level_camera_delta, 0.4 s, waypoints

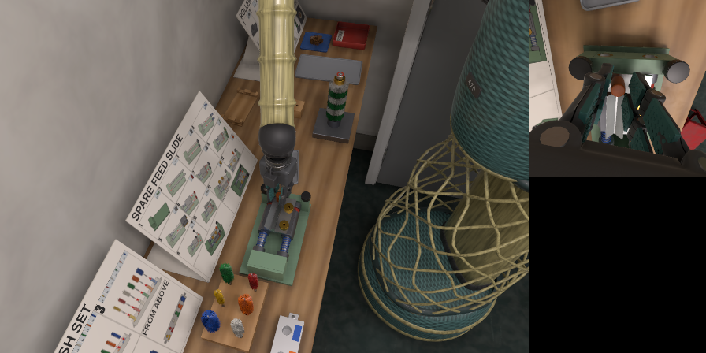R -7 920 595, 0 100 0, 87 0 -50, 24. Base. Camera 1021, -4 82 58, 100 5 0

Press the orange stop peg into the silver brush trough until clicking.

R511452502500500500537 B500500500
